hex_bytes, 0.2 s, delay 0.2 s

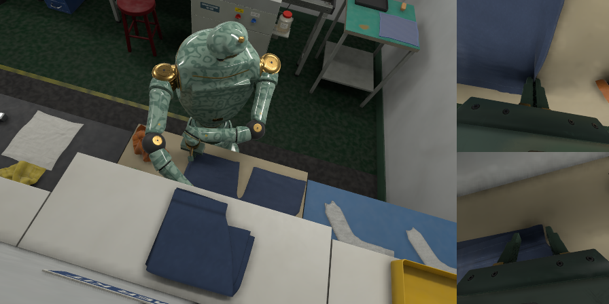R -65 1174 152, -18 70 -69, -97 0 25, 52. L -62 1183 581, 0 100 0, -96 0 27, 3. Base. Camera 1198, 9 89 46, 99 -10 0

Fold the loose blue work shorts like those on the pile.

7F580181280080080087B800800800800800800F4B800800800
